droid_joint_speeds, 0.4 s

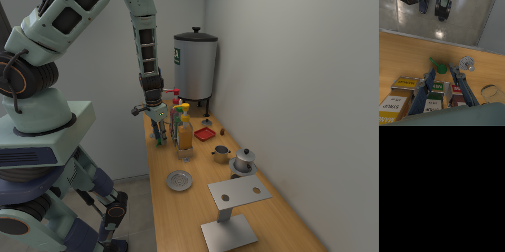R joints 3 43 36 133 -85 22 73, 348 187 38, 9 7 -99, -56 83 0, 44. Torso joints 409. Base. Camera 380 -491 510, 13 85 -52, 99 -13 4

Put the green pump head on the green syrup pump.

[0.00, 0.01, -0.01, 0.00, -0.02, 0.00, 0.02, 0.89, 0.000, 0.000, 0.000, 0.000]
